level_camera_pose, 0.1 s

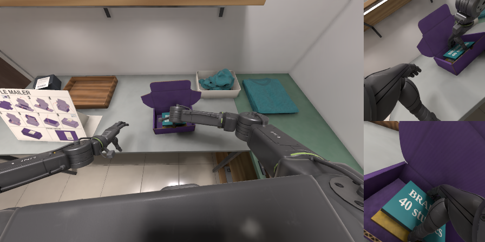R -50 613 409, -3 100 1, -11 -1 99, 81, tips 12 -10 103, 18 91 103, 3 90 104, -10 90 102, -23 85 87. L -275 534 247, 19 96 19, -7 21 -98, 81, tips 12 22 97, 17 -101 97, 3 -102 98, -11 -103 95, -24 -98 78. Base. Head -6 57. Camera 661, 0 84 54, 100 0 0
R487653352497600501489499599081t500500500i500500500m500500500r500500500l500500500 L431633312519596519493521402081t500500500i500500500m500500500r500500500l500500500 B500500500 E500500

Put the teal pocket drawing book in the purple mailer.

R488658353499600501489499599073t501521503i499486504m499497500r500495501l500501500 Lt499499500r500499500l500498499
